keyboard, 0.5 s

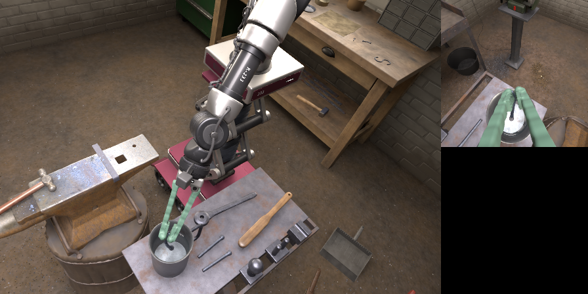R -20 677 293, -25 78 -58, -97 -18 18, 2. Camera 1231, 11 76 64, 99 -15 0

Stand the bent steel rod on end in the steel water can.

> f54 x2
